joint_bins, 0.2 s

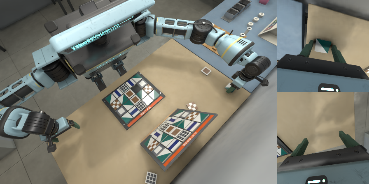R joints 132 86 -82 135 -78 101 -130, 347 -372 90, 0 0 -100, -1 -100 0, 105. L joints 124 47 -91 45 91 -90 5, 634 518 18, 0 0 -100, 12 -99 0, 62. Torso joints 308. Base. Camera 664 -106 774, -39 19 -90, 56 83 -7

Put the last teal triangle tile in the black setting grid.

128 128 128 128 128 128 128 243 128 128 128 128 128 128 130 95 128 128 128 128
